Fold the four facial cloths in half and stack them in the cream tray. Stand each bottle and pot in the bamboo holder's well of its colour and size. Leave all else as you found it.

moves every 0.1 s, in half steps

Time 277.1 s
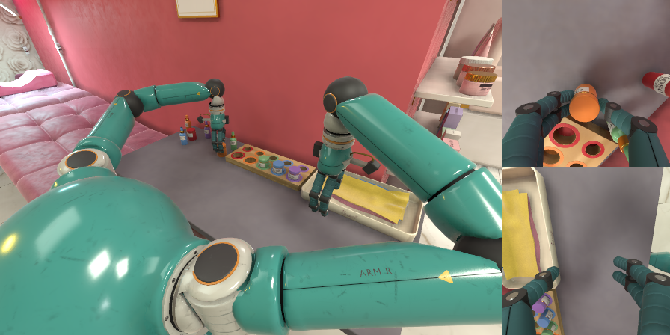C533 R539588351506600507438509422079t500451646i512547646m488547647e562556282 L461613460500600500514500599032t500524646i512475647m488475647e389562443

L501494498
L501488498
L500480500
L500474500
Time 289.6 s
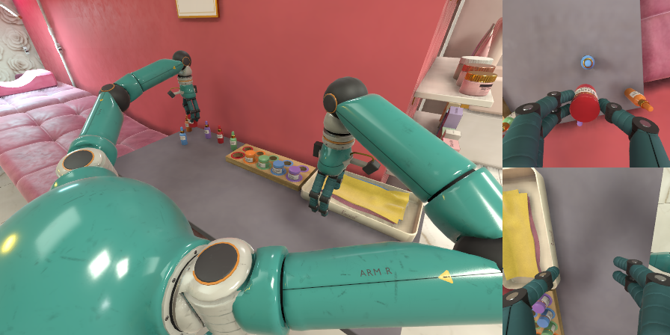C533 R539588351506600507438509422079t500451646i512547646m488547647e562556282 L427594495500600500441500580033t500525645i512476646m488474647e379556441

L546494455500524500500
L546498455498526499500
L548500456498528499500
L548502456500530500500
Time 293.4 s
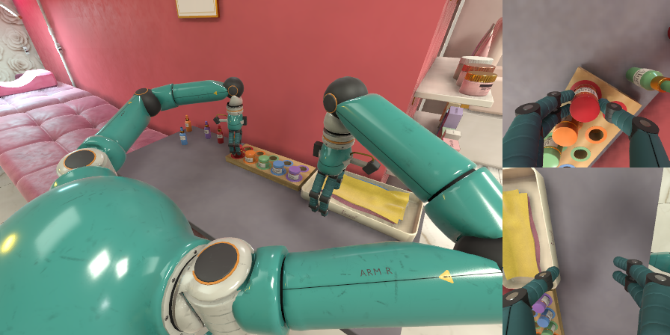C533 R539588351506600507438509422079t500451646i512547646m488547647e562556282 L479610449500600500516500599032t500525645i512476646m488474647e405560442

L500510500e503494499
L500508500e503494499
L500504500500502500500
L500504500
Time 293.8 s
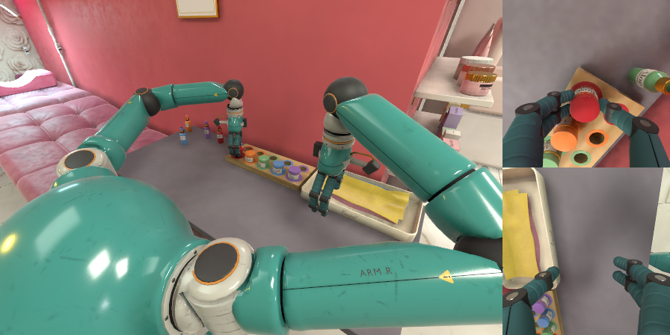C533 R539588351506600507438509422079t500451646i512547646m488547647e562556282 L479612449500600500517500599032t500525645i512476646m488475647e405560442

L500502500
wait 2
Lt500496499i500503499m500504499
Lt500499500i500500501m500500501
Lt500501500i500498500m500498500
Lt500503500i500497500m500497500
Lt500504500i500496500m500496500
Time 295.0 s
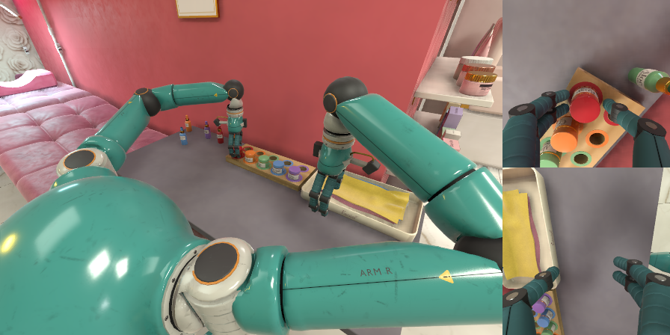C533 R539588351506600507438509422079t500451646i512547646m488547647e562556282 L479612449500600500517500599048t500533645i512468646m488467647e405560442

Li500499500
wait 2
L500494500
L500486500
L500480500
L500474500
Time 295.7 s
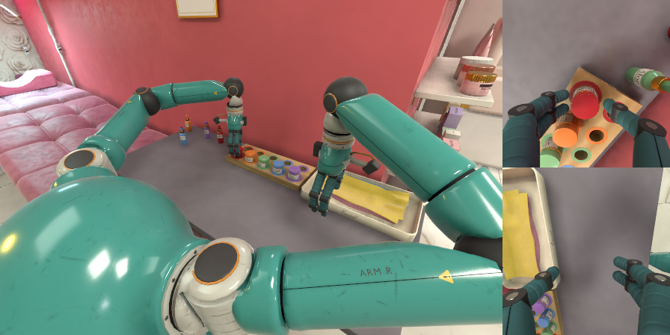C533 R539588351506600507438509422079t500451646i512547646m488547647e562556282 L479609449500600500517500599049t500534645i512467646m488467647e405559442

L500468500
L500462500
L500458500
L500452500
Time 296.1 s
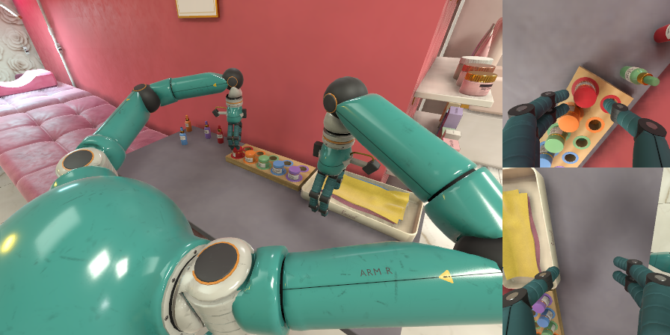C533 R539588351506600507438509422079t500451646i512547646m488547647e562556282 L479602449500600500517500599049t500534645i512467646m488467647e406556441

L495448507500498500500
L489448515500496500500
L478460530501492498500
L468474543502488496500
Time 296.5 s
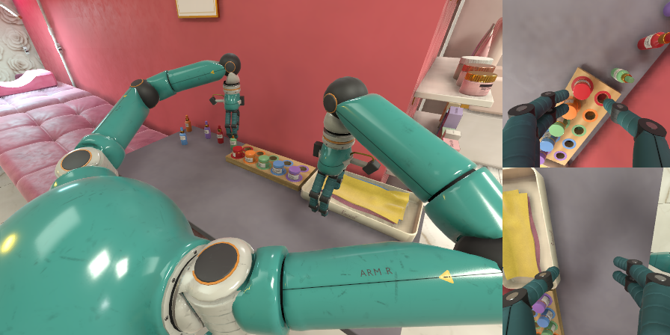C533 R539588351506600507438509422079t500451646i512547646m488547647e562556282 L477591453501600500514500599049t500534645i512467646m488467647e405552440

L460488550501484494500
L459496552501480492500t500496500i500504500m500505500
L459500552501476492500t500497500i500502500m500503500
L460500550501474492500t500494499i500505499m500505499
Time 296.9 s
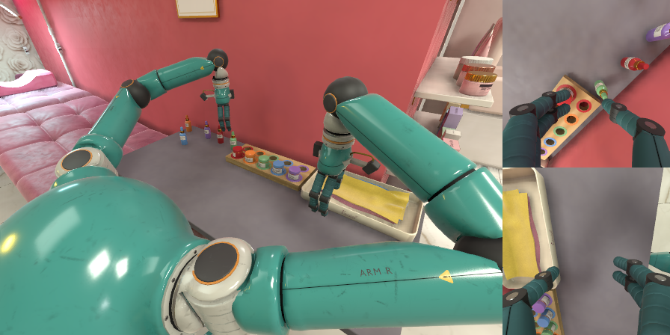C533 R539588351506600507438509422079t500451646i512547646m488547647e562556282 L468589464506600501499499600045t500531645i512469646m488469647e397553441

L460502550502474490500t500499500i500501500m500502500
L459502552502472490500t500496499i500503500m500504499
L459500552502470490500t500500501i500501500m500501500
L459498552505470489500t500497500i500502500m500502500
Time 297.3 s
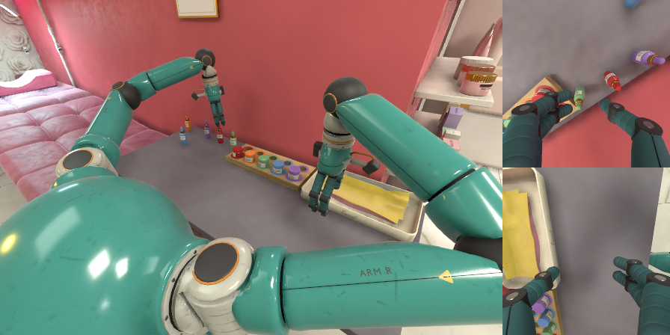C533 R539588351506600507438509422079t500451646i512547646m488547647e562556282 L460590475513599504478499598038t500528645i512472646m488473646e388554441

L459500552505472489500t500501500i500500501m500499500
L460500550502472490500t500501500e467498494
L462500551501474492500
L462500551501478492500
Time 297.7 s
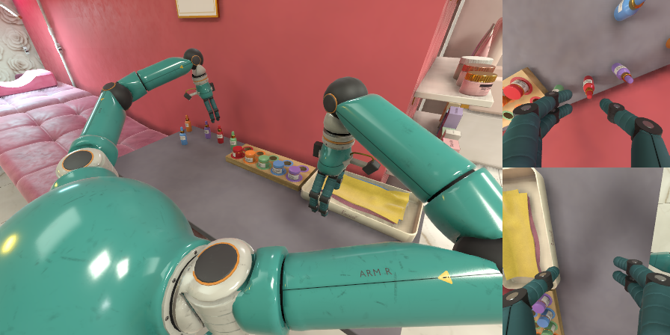C533 R539588351506600507438509422079t500451646i512547646m488547647e562556282 L453590485518598509460499592039t500528645i512472647m488472646e381555441

L462500551501480492500
L459502552502484495500i500500499
L463510549502490496500
L466522546501492498500
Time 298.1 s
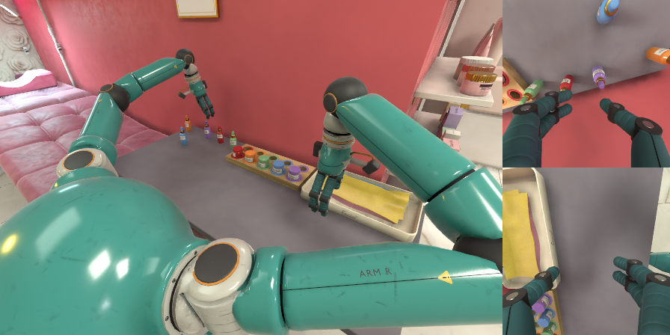C533 R539588351506600507438509422079t500451646i512547646m488547647e562556282 L444590497522597513448501585039t500529645i512472646m488472646e379556441

L476538533
L487550520
L493552510
L498550504
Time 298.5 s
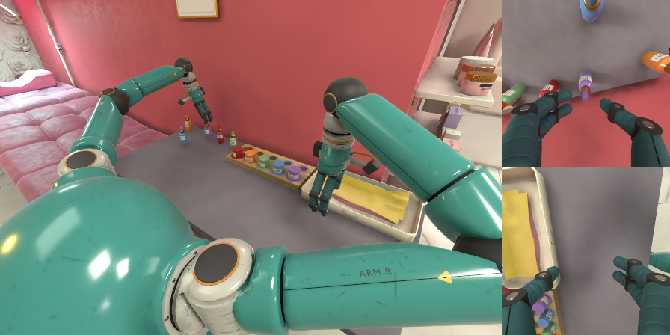C533 R539588351506600507438509422079t500451646i512547646m488547647e562556282 L440600503522597513446501584040t500529645i512472646m488472646e377560441

L501546498
L501540498
L500532500
L499528502
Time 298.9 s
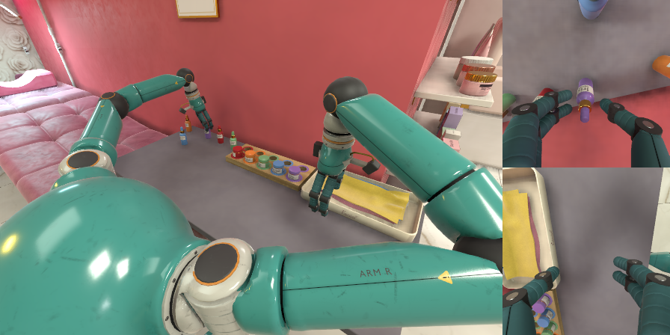C533 R539588351506600507438509422079t500451646i512547646m488547647e562556282 L440609503522597513446500584040t500529645i512472646m488472646e375563442

L500522500
L500516500
L500508500
hold
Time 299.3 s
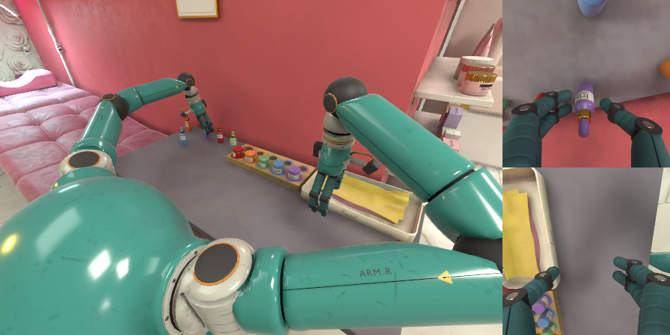C533 R539588351506600507438509422079t500451646i512547646m488547647e562556282 L440612503522597513446501584040t500529645i512472646m488472646e375564442

hold
Lt500496500i500503500m500504500
Li500504500
Lt500495500i500504500m500505500
Lt500495500i500504500m500504500
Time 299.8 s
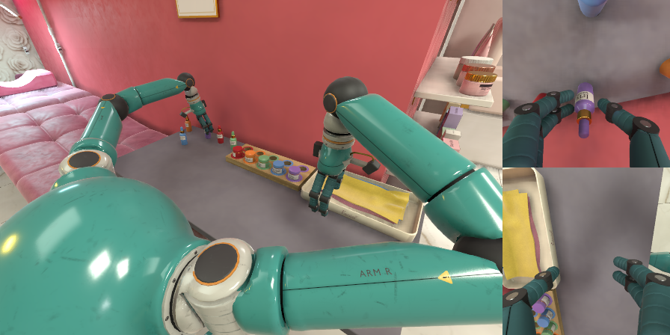C533 R539588351506600507438509422079t500451646i512547646m488547647e562556282 L440612503522597513446501584033t500525645i512475646m488475646e375564442

Lt500496500i500504500m500504500
Lt500496500i500504500m500504500
Lt500496500i500504500m500504500
Lt500496500i500504500m500504500
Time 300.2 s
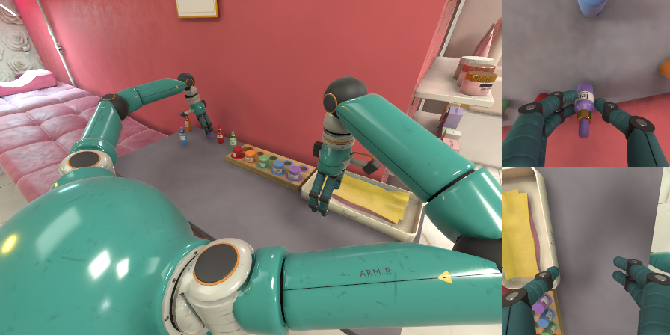C533 R539588351506600507438509422079t500451646i512547646m488547647e562556282 L440612503522597513446501584023t500520645i512480646m488480646e375564442

Lt500501500i500504500m500500501
Lt500501500i500504500m500499500
Lt500496499i500501500m500503499
Lt500492498i500502499m500505498
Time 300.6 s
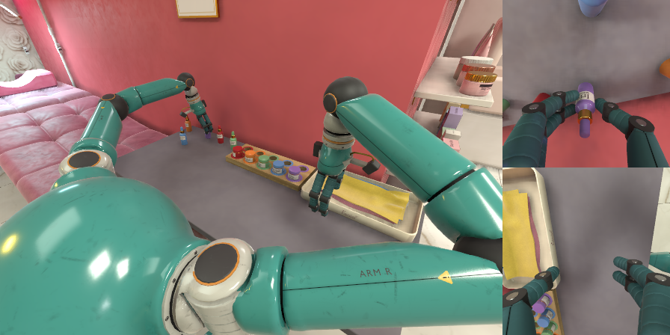C533 R539588351506600507438509422079t500451646i512547646m488547647e562556282 L440612503522597513446501584022t500520646i512482647m488480647e375564442

Lt500493498i500501499m500504499
Li500503499m500504499
Li500504499m500505499
Lt500494498
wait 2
L500492500i500505499m500506498
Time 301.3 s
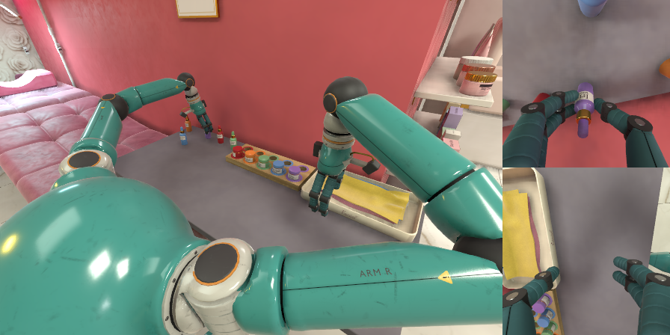C533 R539588351506600507438509422079t500451646i512547646m488547647e562556282 L440612503522597513446501584020t500518645i512481646m488481647e375564442

L500484500t500493498
L500476500
L500472500i500505498
L500466500t500492497m500506498
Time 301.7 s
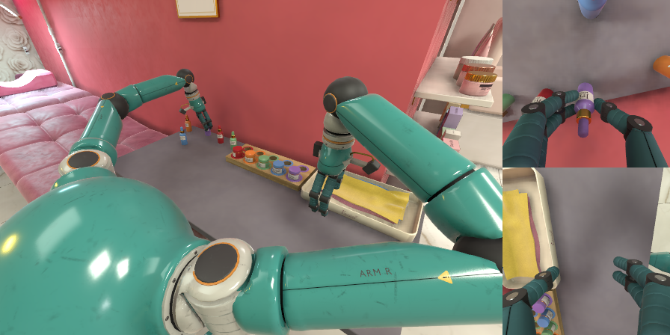C533 R539588351506600507438509422079t500451646i512547646m488547647e562556282 L440609503522597513446501584020t500518645i512482647m488481647e376563442

L500460500i500506498m500507498
L501452498
L502448496e511476496
L506442492
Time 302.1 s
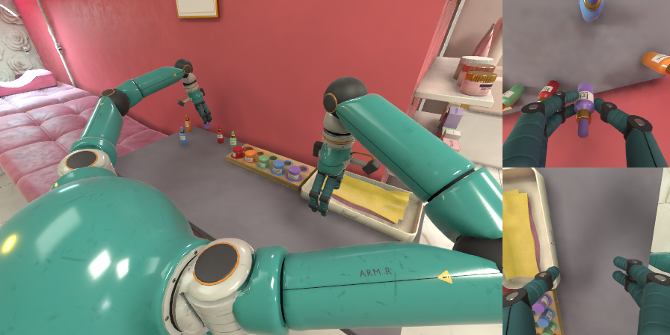C533 R539588351506600507438509422079t500451646i512547646m488547647e562556282 L440598502522597513446500584019t500518645i512482646m488481647e378559441

L509442484
L519446471
L528454456
L538470445
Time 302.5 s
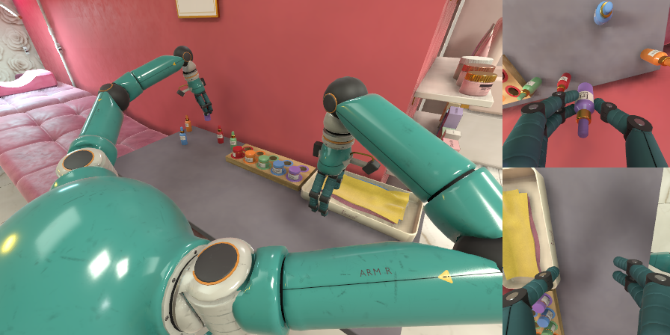C533 R539588351506600507438509422079t500451646i512547646m488547647e562556282 L443588498522597514446500584019t500518645i512482646m488481647e379555440

L545482439
L554490438
L556494442
L559498445
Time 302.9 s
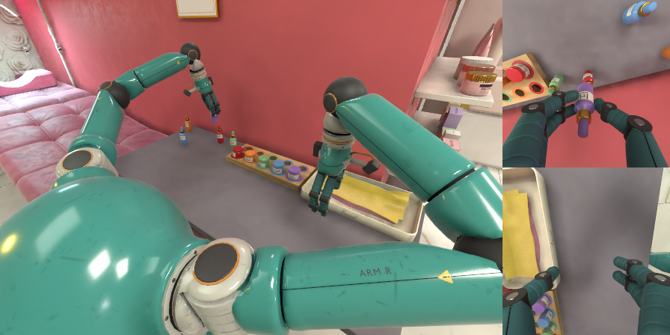C533 R539588351506600507438509422079t500451646i512547646m488547647e562556282 L453584485522597514446500584019t500518645i512482646m488481647e381553440

L560498448e529488500
L565500448
L564500450
L564504450
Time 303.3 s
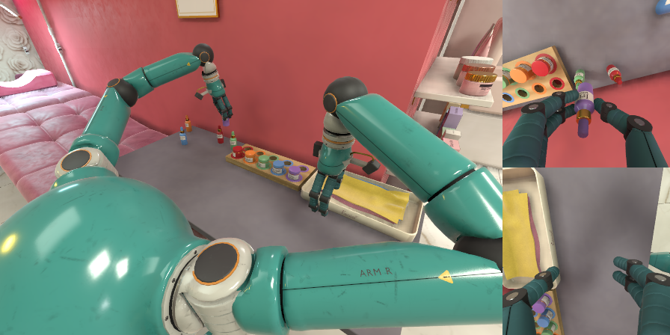C533 R539588351506600507438509422079t500451646i512547646m488547647e562556282 L466584473521597514446500584019t500518645i512482646m488481647e389551440

L564504450
L565506452
L566508455
L566512455
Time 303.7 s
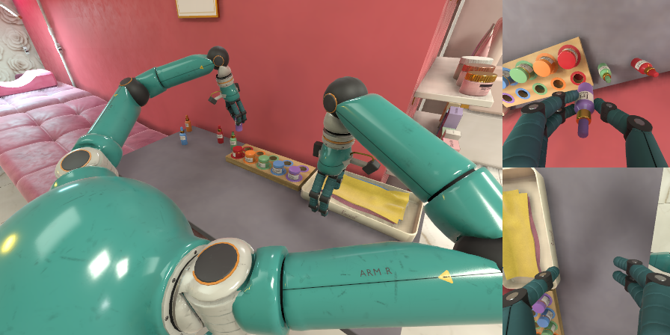C533 R539588351506600507438509422079t500451646i512547646m488547647e562556282 L482585461521597514446500584019t500518645i512482646m488481647e399551440

L566512455
L567514457e556492488
L567514457
L567514457
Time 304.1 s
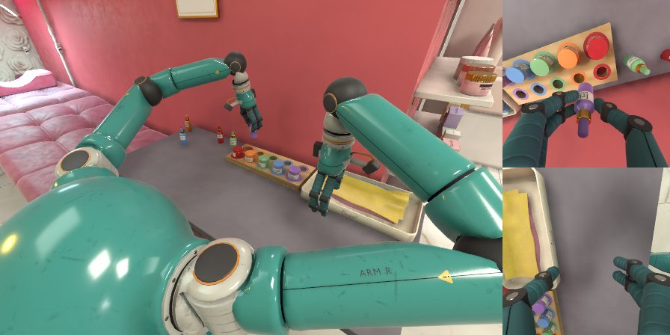C533 R539588351506600507438509422079t500451646i512547646m488547647e562556282 L495588453521597514446500584019t500518645i512482646m488481647e412550438

L566514455
L565512457
L566512455
L566512455
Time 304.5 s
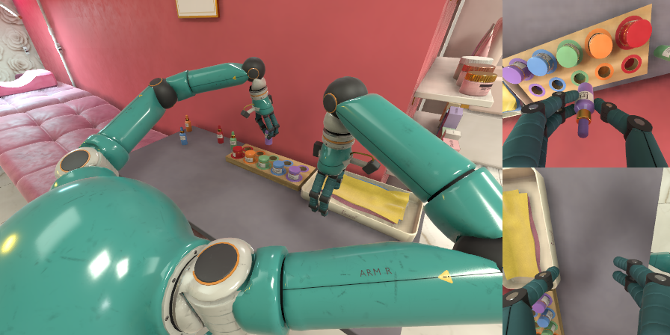C533 R539588351506600507438509422079t500451646i512547646m488547647e562556282 L509591444521597513446500584019t500518645i512482646m488481647e425550433

L566510455
L565508457
L563510456
L557510460
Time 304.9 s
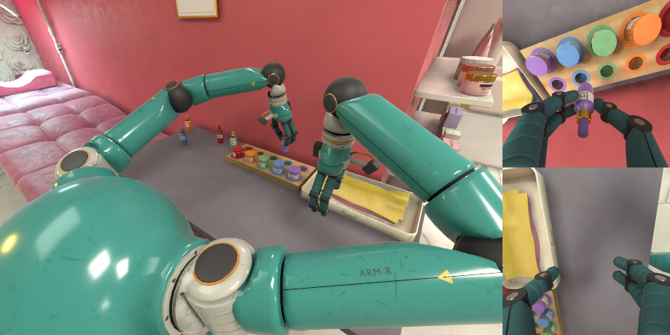C533 R539588351506600507438509422079t500451646i512547646m488547647e562556282 L525594433521597513446500584019t500518645i512482646m488481647e439552425

L554510463
L547512468
L539518471
L532524477
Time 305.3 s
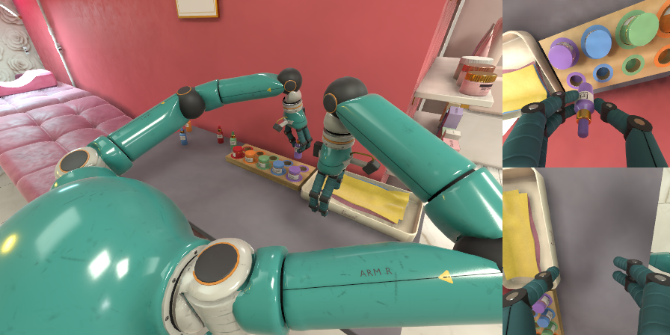C533 R539588351506600507438509422079t500451646i512547646m488547647e562556282 L535597425521597513446500584019t500518645i512482646m488481647e449554417

L524530485
L515530491
L507528494
L503524497
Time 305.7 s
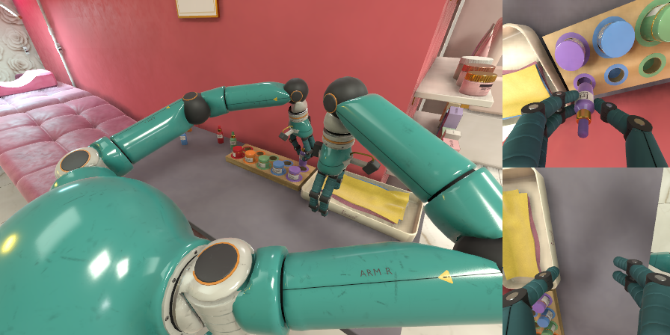C533 R539588351506600507438509422079t500451646i512547646m488547647e562556282 L539603423521597514446500584019t500518645i512482646m488481647e452557415

L501518498
L500510500
hold
hold
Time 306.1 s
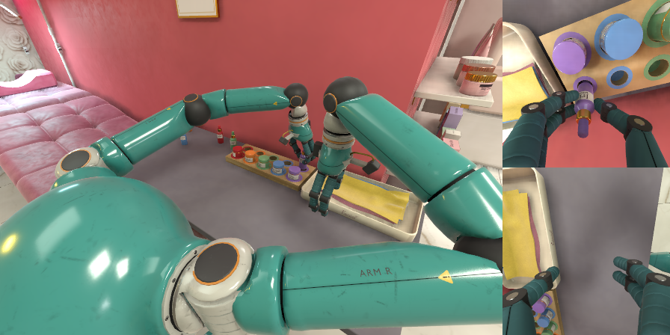C533 R539588351506600507438509422079t500451646i512547646m488547647e562556282 L539605423521597514446500584019t500518645i512482646m488481647e452558416

hold
L500502500
hold
L500506500
L500508500
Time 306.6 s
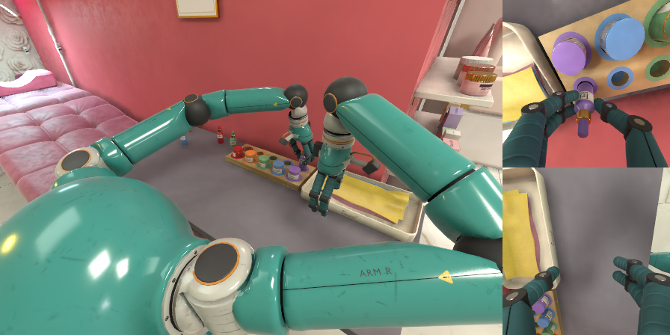C533 R539588351506600507438509422079t500451646i512547646m488547647e562556282 L539607423521597513446500584019t500518645i512482646m488481647e452558416

L500508500
L500508500
L500508500
L500508500
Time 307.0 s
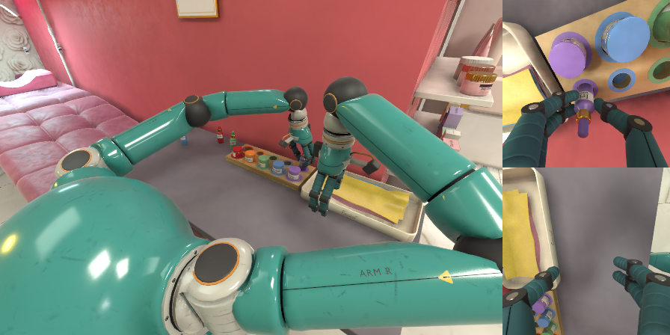C533 R539588351506600507438509422079t500451646i512547646m488547647e562556282 L539608423521597513446500584019t500518645i512482646m488481647e452559416

L500510500
L500510500
L500508500
L498508499
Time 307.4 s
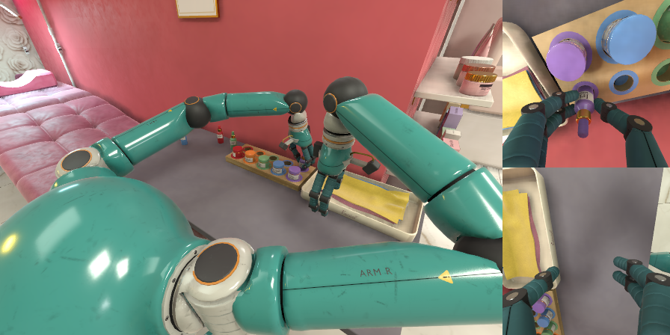C533 R539588351506600507438509422079t500451646i512547646m488547647e562556282 L539610423521597513446500584019t500518645i512482646m488481647e452560417

L498506499
L500504500
hold
L500502500
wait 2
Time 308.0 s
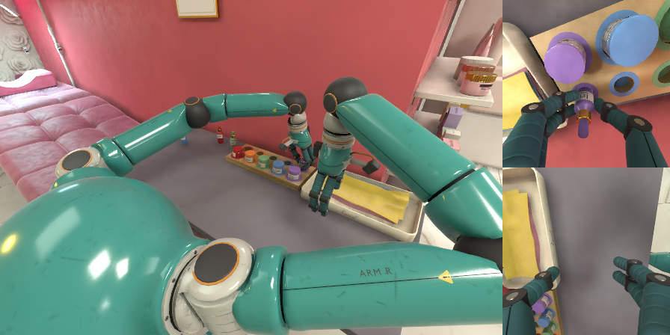C533 R539588351506600507438509422079t500451646i512547646m488547647e562556282 L539611423522597514446500584019t500518645i512482646m488481647e452561417

Lt500496499i500503499m500503499
Lt500501500i500501500m500501500
Lt500502500i500498500m500498500
Lt500502500i500497500m500497500
Lt500503500i500496500m500496500
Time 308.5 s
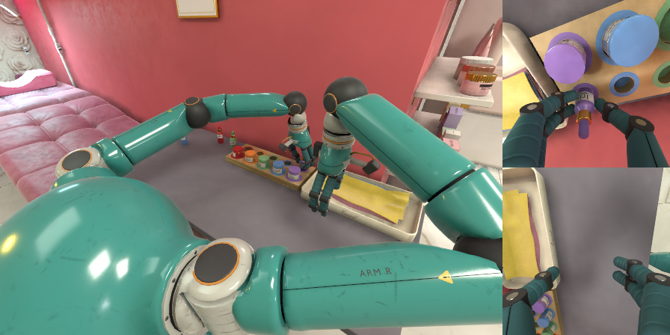C533 R539588351506600507438509422079t500451646i512547646m488547647e562556282 L539611423521597513446500584024t500520646i512480646m488479647e452561417

Lt500506500i500494500m500494500
Li500496500m500496500
Lm500498500
Li500499500
Lt500501500
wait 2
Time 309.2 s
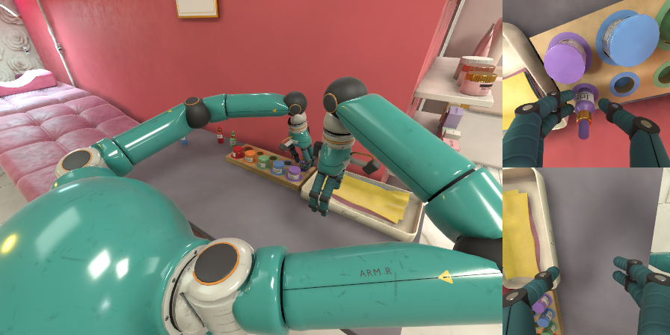C533 R539588351506600507438509422079t500451646i512547646m488547647e562556282 L539611423521597513446500584035t500526646i512475646m488475647e452561417

L500492500
L500484500
L500476500
L500472500
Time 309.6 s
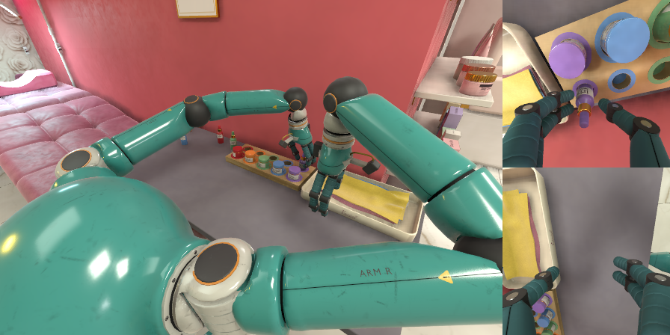C533 R539588351506600507438509422079t500451646i512547646m488547647e562556282 L539607423521597513446500584035t500527646i512475646m488475647e452559417

L500466500
L500460500
L500456500
L497452501
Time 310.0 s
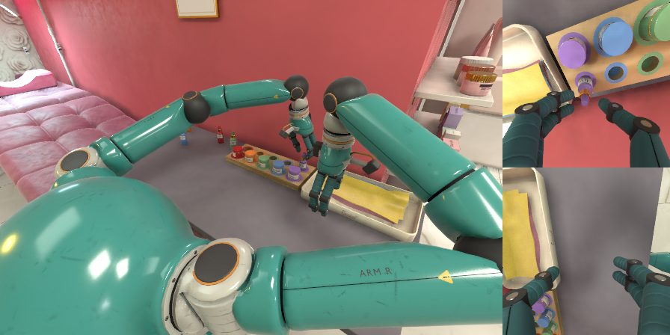C533 R539588351506600507438509422079t500451646i512547646m488547647e562556282 L539600423522597513446500584035t500527646i512475646m488475647e452556414

L486450507
L470452513
L454466521
L440484526
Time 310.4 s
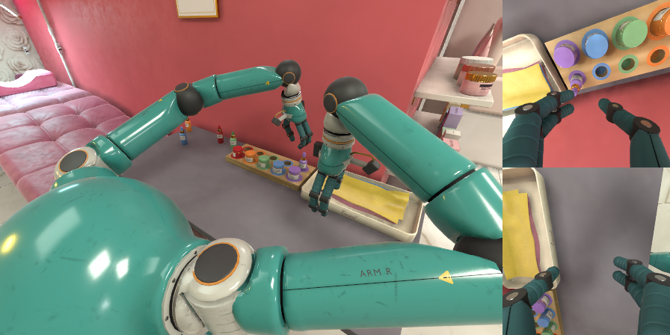C533 R539588351506600507438509422079t500451646i512547646m488547647e562556282 L533590425522597514446500584035t500527646i512475646m488475647e447551417

L430494530
L424498534
L424502534500502500500
L424502534e422494542
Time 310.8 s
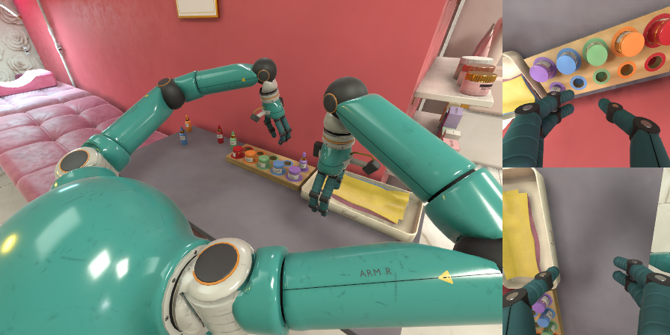C533 R539588351506600507438509422079t500451646i512547646m488547647e562556282 L515590433522596514447500585035t500527646i512475646m488475647e431550430

L424500534
L424498534497502501500t500503500i500497500m500497500
L425500532
L424500534499502502500t500502500m500498500
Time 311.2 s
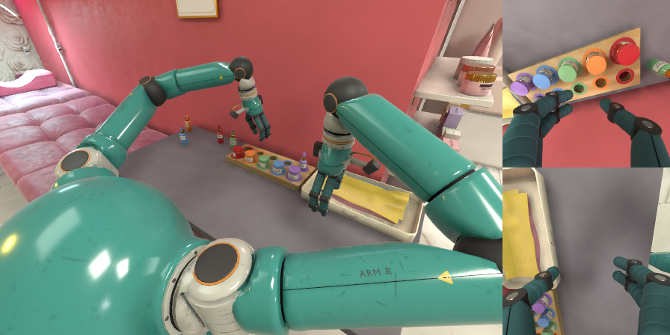C533 R539588351506600507438509422079t500451646i512547646m488547647e562556282 L498590440522597513448501585039t500529646i512472646m488472647e414549437

L424500534
L424500534500504500500
L424500534
L424500534
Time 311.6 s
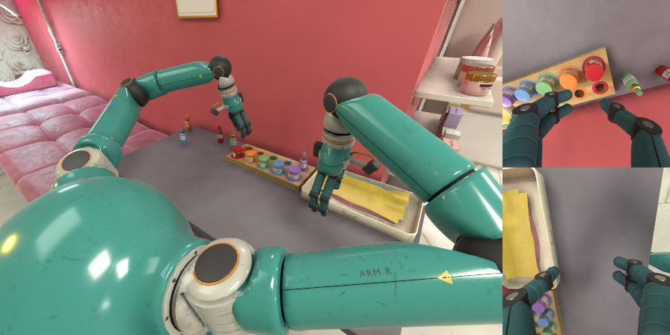C533 R539588351506600507438509422079t500451646i512547646m488547647e562556282 L482590448523596513450501586040t500529646i512472646m488472647e398551440

L425500537499502502500
L426500539499504502500e431502498
L427500542
L429498543500502500500
